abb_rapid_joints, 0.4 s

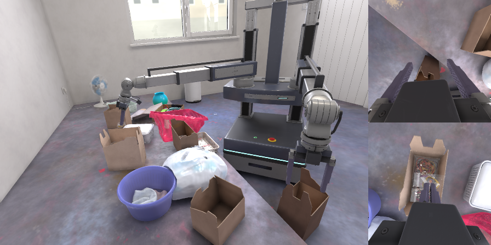R joints 45 188 159 -5 -73 15, 616 -762 283, 15 -27 -95, -86 -51 1, 3. L joints 0 155 187 0 -90 0, 793 170 272, 0 0 -100, 0 -100 0, 80. Torso joints 181. Camera 1365 75 706, -81 -44 -39, -45 89 -7
T_ROB_R: MoveAbsJ [44.9,187.7,158.9,-5.0,-72.6,14.9], vmax, fine, tool0;
T_ROB_R: g_MoveTo 2.9;
T_ROB_L: MoveAbsJ [0.0,155.3,187.3,0.0,-90.0,0.0], vmax, fine, tool0;
T_ROB_L: g_MoveTo 80.0;
Set_torso [181.4];

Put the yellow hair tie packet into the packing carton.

T_ROB_R: MoveAbsJ [45.0,143.4,115.2,-3.6,-75.8,10.8], vmax, fine, tool0;
T_ROB_R: g_MoveTo 5.8;
